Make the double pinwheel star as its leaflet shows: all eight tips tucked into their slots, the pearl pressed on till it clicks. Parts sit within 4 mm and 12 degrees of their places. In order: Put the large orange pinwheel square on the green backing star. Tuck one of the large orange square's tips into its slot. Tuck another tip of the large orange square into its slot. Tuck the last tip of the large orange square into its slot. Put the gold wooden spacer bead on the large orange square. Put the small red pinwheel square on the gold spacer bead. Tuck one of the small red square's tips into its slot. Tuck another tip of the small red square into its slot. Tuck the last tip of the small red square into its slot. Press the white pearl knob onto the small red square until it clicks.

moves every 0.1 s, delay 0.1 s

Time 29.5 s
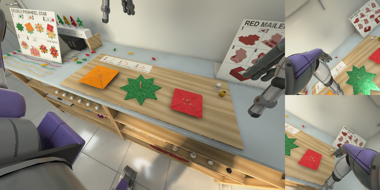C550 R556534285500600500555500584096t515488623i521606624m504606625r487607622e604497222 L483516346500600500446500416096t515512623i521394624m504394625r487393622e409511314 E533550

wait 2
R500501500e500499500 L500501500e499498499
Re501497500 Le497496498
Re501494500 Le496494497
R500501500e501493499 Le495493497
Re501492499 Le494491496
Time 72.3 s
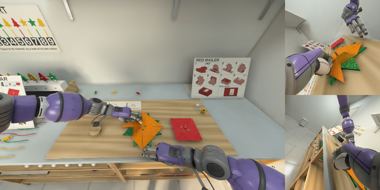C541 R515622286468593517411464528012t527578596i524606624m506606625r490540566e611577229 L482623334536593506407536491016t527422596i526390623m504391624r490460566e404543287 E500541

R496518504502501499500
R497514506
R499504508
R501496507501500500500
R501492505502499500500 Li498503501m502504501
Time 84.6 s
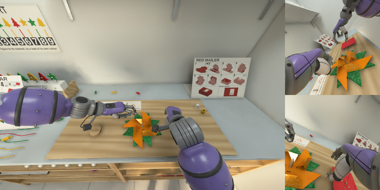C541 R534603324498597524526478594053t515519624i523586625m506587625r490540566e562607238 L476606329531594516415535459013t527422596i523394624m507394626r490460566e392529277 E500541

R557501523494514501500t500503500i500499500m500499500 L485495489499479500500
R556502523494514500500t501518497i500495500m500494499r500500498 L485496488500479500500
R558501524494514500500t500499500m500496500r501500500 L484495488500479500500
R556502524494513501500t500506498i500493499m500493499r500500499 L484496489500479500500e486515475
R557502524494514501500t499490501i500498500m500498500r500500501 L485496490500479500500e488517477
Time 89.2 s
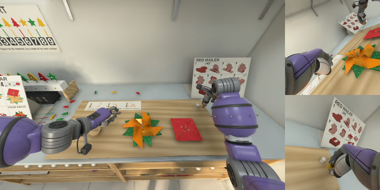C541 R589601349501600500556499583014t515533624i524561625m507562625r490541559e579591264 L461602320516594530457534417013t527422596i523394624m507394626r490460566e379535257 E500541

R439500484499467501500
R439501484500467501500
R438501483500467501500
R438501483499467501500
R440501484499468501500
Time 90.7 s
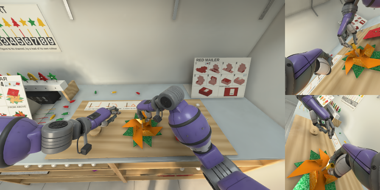C541 R501603326500600500422500562014t515533624i524561625m507562625r490542556e562595267 L461602320516594530457534417013t527422596i523394624m507394626r490460566e379535257 E500541

hold
hold
hold
R500502500
R500505500
R500507499
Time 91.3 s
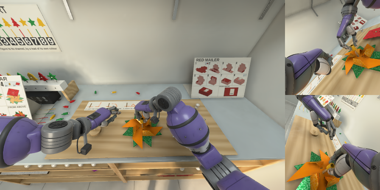C541 R499604325500600500422500563014t515533624i524561625m507562625r490542556e562596267 L461602320516594531457534417013t527422596i523394624m507394626r490460566e379535257 E500541

R500507499
R500509500
R500511500
R500514500
R500516500
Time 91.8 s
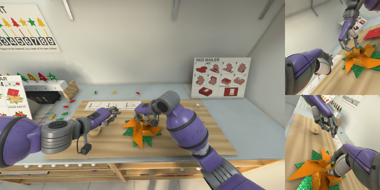C541 R499608325500600500422500562014t515533624i524561625m507562625r490542556e562597264 L461602320516594530457534417013t527422596i523394624m507394626r490460566e379535257 E500541

R500516500
R500514500
R500510500
R500506500
hold
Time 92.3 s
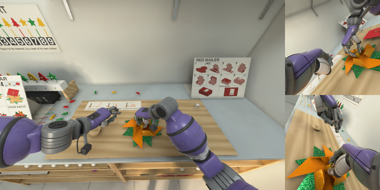C541 R499616325500600500422500563014t515533624i524561625m507562625r490542556e563599261 L461602320516594531457534417013t527422596i523394624m507394626r490460566e379535257 E500541

hold
Rt501511497i499495498m499495498r500501500
R500500500t500504499i500498499m500498499r500501500
R500499500t500499500i500501500m500501500r500499500
R500496500t500499500i500501500r500499500
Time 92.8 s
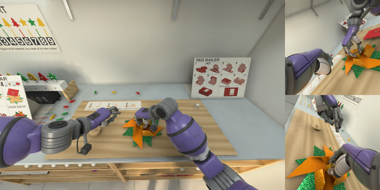C541 R499616325500600500422500563015t515532624i524561625m506562625r490543556e563599261 L461602320516594531457534417013t527422596i523394624m507394626r490460566e379535257 E500541

R500484500t500498500i500502500m500502500
R502473499501501501500t500498500i500503500m500502500
R516468495505503504500t500497500i500503500m500503500
R533472490510507507500m500502500r500500502
R546485485515510511500r500499505
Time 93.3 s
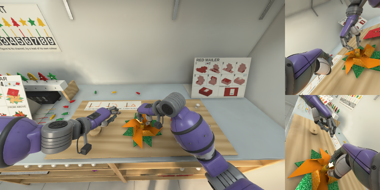C541 R504605324496600505424493565022t515528625i524565625m507565625r490542556e565597262 L461602320516594530457534417013t527422596i523394624m507394626r490460566e380535257 E500541

R552497482518511513500i500501500r500499505e542510425
R555503481518511513500r500499506e538504412
R555504481518511513500r500499505e532494408
R555504481519511513500r500499504e527483410
R554504481519511513500
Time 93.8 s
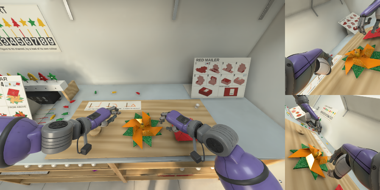C541 R531603316477589539444455570024t515528625i524566625m507566625r490540564e584600224 L461602320516594530457534417013t527422596i523394624m507394626r490460566e379535257 E500541

R546504484516510511500r500500501
R538504488513509509500
R532503490511507508500e534458478
R531505491510507507500e554439500
R530507492508508506500e557433519
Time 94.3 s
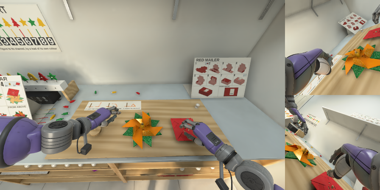C541 R551603309470571564465430562024t515528625i524566625m507566625r490540566e599582196 L461602320516594531457534417013t527422596i523394624m507394626r490460566e380535257 E500541

R525507491508506505500e536452519
R524507491508506505500e515475508
R522506490508505505500e505488500
R516513489506503504500
R510519488503502503500
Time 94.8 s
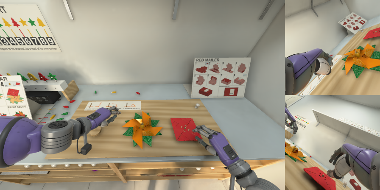C541 R564606305471558576479418554024t515528625i524566625m507566625r490540566e616560202 L461602320516594531457534417013t527422596i523394624m507394626r490460566e379535257 E500541

R504517491501501501500
R501509495
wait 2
R500501500
hold
R500502500
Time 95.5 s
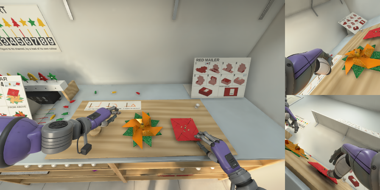C541 R566612301471556578480417553024t515528625i524566625m507566625r490540566e615561201 L461602320516594531457534417013t527422596i523394624m507394626r490460566e379535257 E500541

R501512502
R501522505
R499517510
R497507513
R495501514
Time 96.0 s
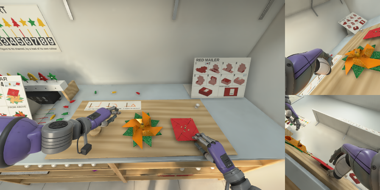C541 R566618304471556578480417552023t515528624i524566625m507566625r490540566e613567203 L461602320516594530457534417013t527422596i523394624m507394626r490460566e379535257 E500541

R494501514t500498500
R496500511
R498500507t500497500
hold
R499501502
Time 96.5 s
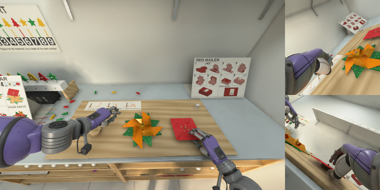C541 R564618309471556577480417553022t515529624i524566625m507566625r490540566e612571206 L461602320516594531457534417013t527422596i523394624m507394626r490460566e379535257 E500541

Rt499497501
hold
R500501500501500500500t500499501i500499500m500498500
R501501499505500502500t500503500i500496500m500495500
R501501498509500503500t500504500
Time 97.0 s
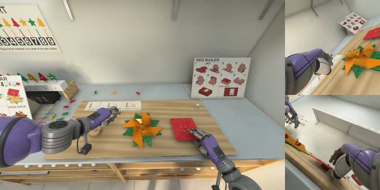C541 R563618310471556578480417552022t515529624i524566625m507566625r490540566e611572206 L461602320516594531457534417013t527422596i523394624m507394626r490460566e379535257 E500541

R501500498511500504500t500504500i500496500m500495500
R501499497512500505500t500504500i500496500m500495500
R501500497512500505500t500504500i500496500m500495500
R501500497511500504500t500504500i500496500m500495500
R501500498511500504500t500504500i500495500m500495500
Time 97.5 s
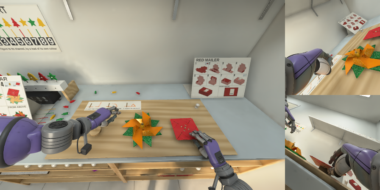C541 R564618309468538587487407536009t515534624i524560625m507558625r490540566e608577207 L461602320516594530457534417013t527422596i523394624m507394626r490460566e379535257 E500541

R501500498511500505500t500504500i500495500m500495500
R501500498512500505500t500504500i500495500m500495500
R501500497511500504500t500504500i500495500
R500496498507500502500t500503499i499499500m500498499
R499491500t501510496i498497498m499496497r500500498
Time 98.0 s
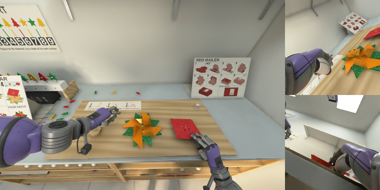C541 R564617308465516592494401515000t515538625i524554626m507552626r490540566e602585210 L461602320516594530457534417013t527422596i523394624m507394626r490460566e379535257 E500541

R500483500t502516493i498494497m499493495r500500497
R499477499t502517493m499492495
R488471500499500500500t501516494i499492497m499492496r500500497
R473469502498500499500r500500497e506491494
R460478503496500499500i498492497
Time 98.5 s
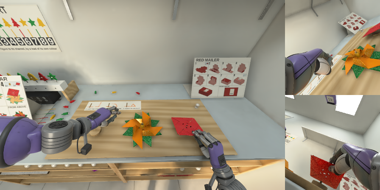C541 R562607308465515593495401514000t516540624i524553625m506551625r490540562e605581207 L461602320516594531457534417013t527422596i523394624m507394626r490460566e379535257 E500541

R450489504495500499500t501515494r500501497
R447497503495500498500
R445498503495499498500
R446498504496499498500i498493497r500501498
R445499504496499498500
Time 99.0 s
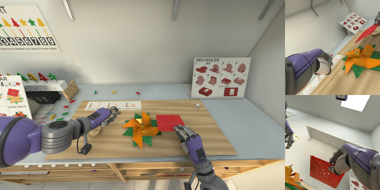C541 R537601310466524591492403522000t515540624i524553625m506551625r490541558e596589204 L461602320516594530457534417013t527422596i523394624m507394626r490460566e379535257 E500541

R447501504496500499500
R447503503497500499500r500501499e457524502
R455504503
R467504502
R480503501
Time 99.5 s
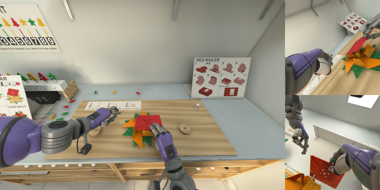C541 R510601312467529590490404527000t515540624i523553625m506551625r490543556e575601204 L461602320516594530457534417013t527422596i523394624m507394626r490460566e380535257 E500541

R490502501
R496501500
hold
hold
hold
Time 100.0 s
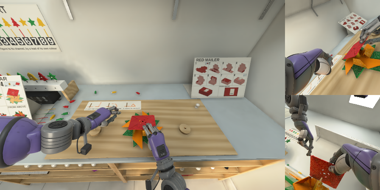C541 R504602312467529590490404528000t515540624i523553625m506551625r490543556e570603205 L461602320516594531457534417013t527422596i523394624m507394626r490460566e379535257 E500541

R500505500501497496500
R500508500503495493500
R501507500503495494500
R500505500502497496500
R500505499
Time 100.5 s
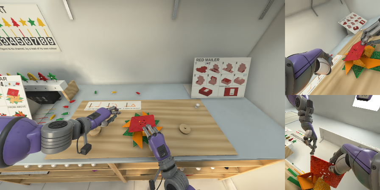C541 R504605312464529588481405524000t515540624i523553625m506551625r490543556e575602209 L461602320516594530457534417013t527422596i523394624m507394626r490460566e379535257 E500541

R501507498
R501509498
R500511499
R500512500
R500512500
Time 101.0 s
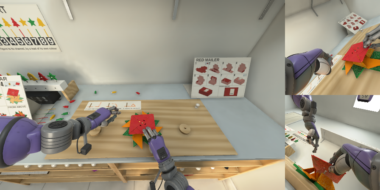C541 R504609311464529589480405523000t515540624i523553625m506551625r490543556e576602210 L461602320516594531457534417013t527422596i523394624m507394626r490460566e379535257 E500541

R500512500
R500512500
Rt500516494
hold
hold
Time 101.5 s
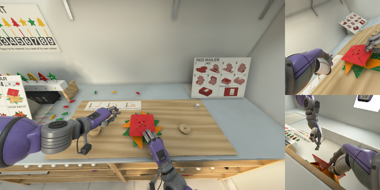C541 R504614311464529589480405523000t515539624i523553625m506551625r490543556e576603212 L461602320516594531457534417013t527422596i523394624m507394626r490460566e379535257 E500541

Rt500509497i499497499m500496498
R500499500t501500500i500501500m500499500
R500498500t500499500m500501500
R501498498t500499500i500502500m500502500
R502498494t500499500i500502500m500503500
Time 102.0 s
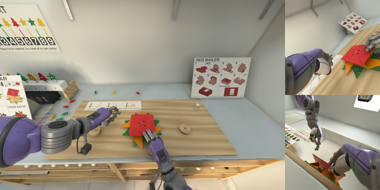C541 R504614311464529589480405523001t515537625i523554625m506552625r490543556e576602211 L461602320516594531457534417013t527422596i523394624m507394626r490460566e379535257 E500541

R504498490t500498499i500503500m500503500
R506499485t500492499i500508500m500511500r500499504
R509499481499499499500t500487500i500514500m500516500r500499505
R515493481498496497500t500483500i501518500m500519500r500499505
R520486485496493495500t500481500i501519500m500519500r500499505
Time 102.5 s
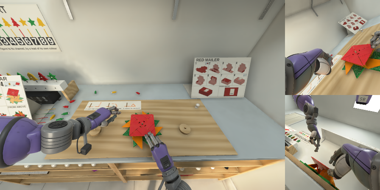C541 R508613303463531588478405524023t515527624i523565625m506566625r490542560e580600206 L461602320516594530457534417013t527422596i523394624m507394626r490460566e379535257 E500541

R522481493494491493500t500481500i500519500m500518500r500499505
R521479500493489491500t500481500i500518500m500518500
R517481505493487490500t500482500i500517500m500518500
R514486509493486490500t500482499i500516500m500518500
R510491514493487491500t500486499m500515500
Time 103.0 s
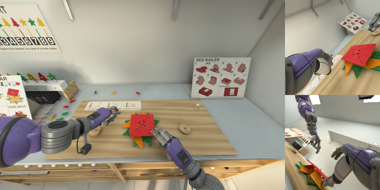C541 R518604302453547575459413528081t515499624i524594625m506594625r490541566e600586207 L461602320516594531457534417013t527422596i523394624m507394626r490460566e379535257 E500541

R507494516492487491500
R504497518492487490500i500505499
R503499518493487490500i500504499
R504499517494489491500
R504499514494491493500
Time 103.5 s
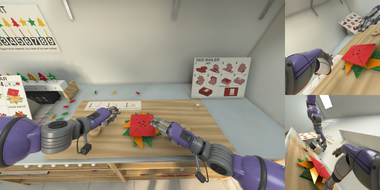C541 R520602310447565555438426527096t515488623i524606624m506606625r490541566e615570230 L461602320516594531457534417013t527422596i523394624m507394626r490460566e379535257 E500541

R503499512495492494500
R502499512495492494500
R502500513495492493500
R502499513495492493500
R501499513495491493500e495471531
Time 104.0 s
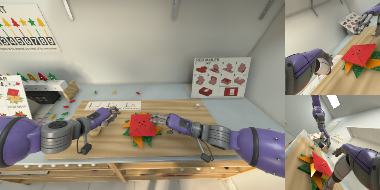C541 R522603316449575541426437524096t515488623i524606624m506606625r490541566e618553249 L461602320516594531457534417013t527422596i523394624m507394626r490460566e379535257 E500541

R502499515494489492500e491470534
R502500517493488491500
R502500519492488490500
R502500520492488490500
R503500520492487489500
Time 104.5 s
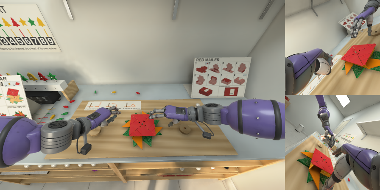C541 R523603324455586522414451513096t515488623i524606624m506606625r490541566e613537267 L461602319516594531457534417013t527422596i523394624m507394626r490460566e379535257 E500541

R503500518492488490500
R502500514494491492500e479488522
R501500510496494494500e486497514
R500500505498496497500e492501508
R499500502499498499500e496501504
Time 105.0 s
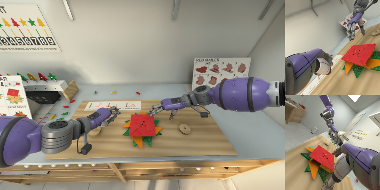C541 R525604330465594505406465503096t515488623i524606624m506606625r490541566e602528281 L461602320516594530457534417013t527422596i523394624m507394626r490460566e379535257 E500541

Re499500501
R500500500
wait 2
Rt500502501
Rt503519502
Rt504529503
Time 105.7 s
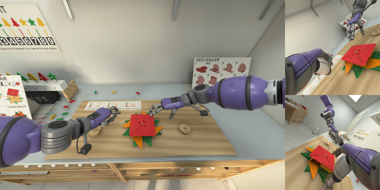C541 R525604331465594504406465502096t515488623i524606624m506606625r490541566e601528282 L461602320516594531457534417013t527422596i523394624m507394626r490460566e379535257 E500541

Rt505541503
Rt504535502
Rt504537496
Rt504536487
Rt504528488
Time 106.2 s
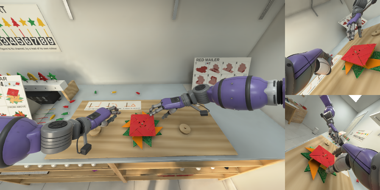C541 R525604331465594504406465502055t521536627i524606624m506606625r490541566e601528282 L461602320516594531457534417013t527422596i523394624m507394626r490460566e379535257 E500541

Rt503520487
Rt503515485
Rt502512485
Rt502510485
Rt501506490
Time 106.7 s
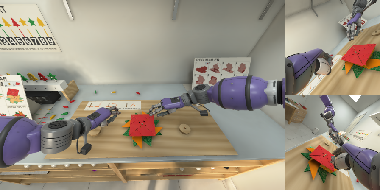C541 R525604331465594504406465502018t526573605i524606624m506606625r490541566e601528282 L461602320516594531457534417013t527422596i523394624m507394626r490460566e379535257 E500541

R499501500 L502500499500501500500
R493505500501500500500 L513501495500505501500
R487510500502500500500 L525502491499509502500
R483516500503500500500 L537504487499513504500
R483521500503500500500 L545504484499517504500e521498536
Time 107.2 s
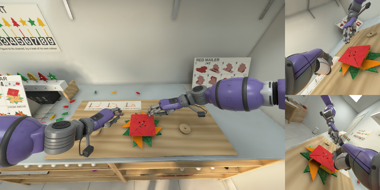C541 R522606331465594505406465501012t527579595i524606624m506606625r490541566e600529283 L467602317517594529451533420013t527422596i523394624m507394626r490460566e381536261 E500541

R488522499 L550504482499519504500e527499540
R496520500 L550504482500519505500e532497542
R500516500 L549505481500518505500e536497541
R500513500501500500500 L550505481499517504500e541500539
R501512500 L547509479500508503500e544513535
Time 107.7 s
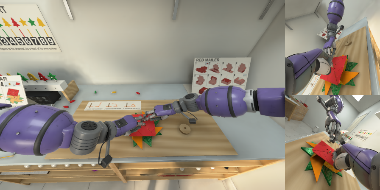C541 R517616331465594508406465500012t527579595i524606624m506606625r490541566e596537286 L492605308516596523425527440013t527422596i523394624m507394626r490460566e396535281 E500541

R501512500 L540514478501498502500e545527529
R501510499i500498501 L528515481502491501500e538533519
Rm500496501 L515512488502488500500
Ri500494502 L506507493502491499500
Ri500495502 L502504496501495499500
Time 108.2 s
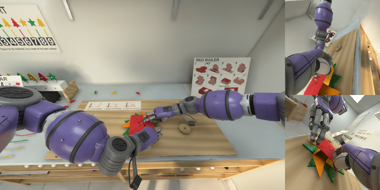C541 R517619331463593509407463500016t528579595i523610622m506610624r490541566e596540286 L510611298512596525426525438013t527422596i523394624m507394626r490460566e417547294 E500541

hold
Rt498500500 L500501501500499500500
hold
Rt498500500
L500501500
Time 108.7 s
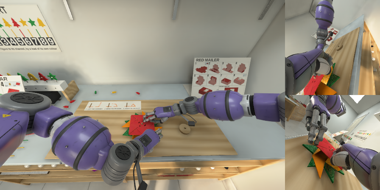C541 R517619331463593509407463500016t526579596i523610623m505610624r490541566e596541286 L510613297511596526429526434013t527422596i523394624m507394626r490460566e419551294 E500541

L499510501500501501500
Rm501495502 L497518503499501501500
Rt502500501 L494514507
Rm501494502 L491505510e491494497
Rt502500500 L493496507
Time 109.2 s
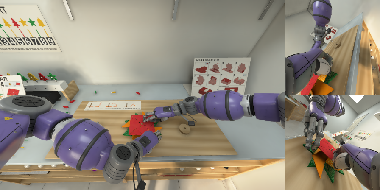C541 R517619331463592509407463500016t526579596i523610623m506610624r490541566e596541286 L509618299511596525428525435013t527422596i523394624m507394626r490460566e418553293 E500541

L496489504
L495487504
L493489507m499501500
L490494510499500498500
L489498511498499497500
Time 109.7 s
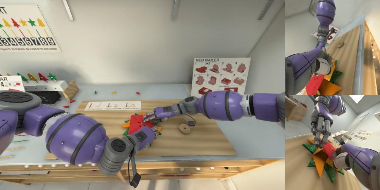C541 R517619331463592509407463500016t528579596i523610623m506610624r490541566e596541286 L506613302511596525428525435014t527422596i523394624m508391625r490460566e414548293 E500541

Rm501493501 L490503509497499497500
Rt498500500i500496502 L496506504497499497500
L506512497500500501500e509509504
Rt498500500 L513514491504500504500e523514511
L506512497
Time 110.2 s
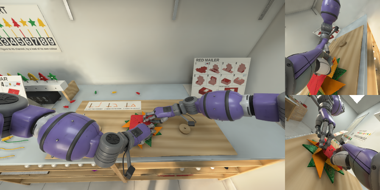C541 R517619331463593509407463500015t526579596i523609623m506609624r490541566e596541286 L504615304514596522429526434014t527422596i523394624m507392625r490460566e410548290 E500541

L494506507
Rt501500500 L491496509500500501500
Rt502499500 L495488505
L495486505
Ri501497501 L493487506501500501500
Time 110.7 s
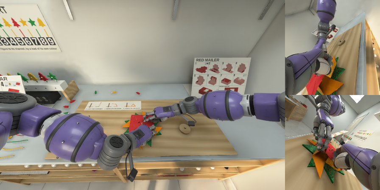C541 R517619331463593509407463500015t526579596i523610623m506609624r490541566e596541286 L504616305511596525428525435014t527422596i523394624m508393625r490460566e412547291 E500541

L491490508505500504500
L491492509507500507500
L492494510507500507500e503489504
L492495510506501505500
L492497509503500503500
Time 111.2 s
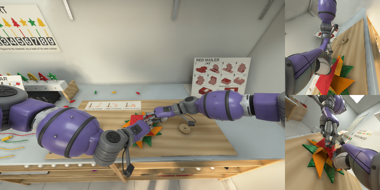C541 R517619331463593509407463500016t527578596i523609623m506609624r490541566e596541286 L499611309503594533426524438013t527422596i523394624m507393625r490460566e410542292 E500541

Ri500498501 L491499509
L493500508
L495502505
Ri500497501m501493502 L498504502499500499500
L500506500498500498500
